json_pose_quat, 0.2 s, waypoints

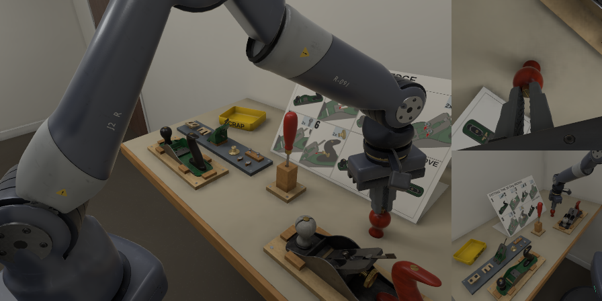R 393 -453 79, 12 -15 -98, -43 88 -18, 10. Base. Camera -90 -360 464, 77 37 -51, 40 -92 -7
{"arm": {"position": [0.393, -0.453, 0.079], "rotation": [0.040, -0.227, 0.969, -0.085], "gripper": 0.010}, "base": [0.000, 0.000, 0.000]}

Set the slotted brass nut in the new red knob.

{"arm": {"position": [0.395, -0.456, 0.078], "rotation": [0.015, -0.228, 0.973, -0.023], "gripper": 0.005}}
